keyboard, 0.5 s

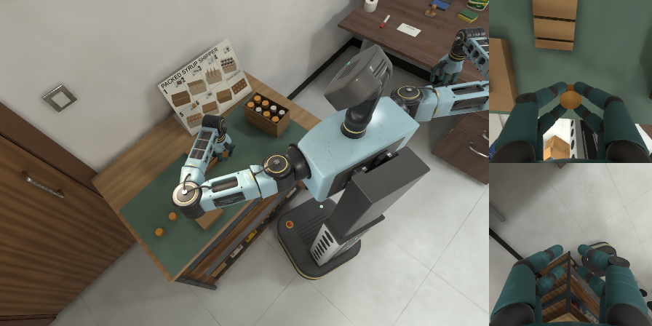R 739 979 867, 0 100 0, 16 0 -99, 20, tips 19 -18 131, 19 18 131, -19 18 131, -19 -18 131. L -206 1004 578, 0 100 -1, 64 0 77, 8, tips 19 12 130, 19 -12 130, -19 -12 130, -19 13 130. Base. Camera 1148, -11 88 47, 99 12 0

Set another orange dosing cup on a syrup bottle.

R> w1 L> d70 r15 w95 x8
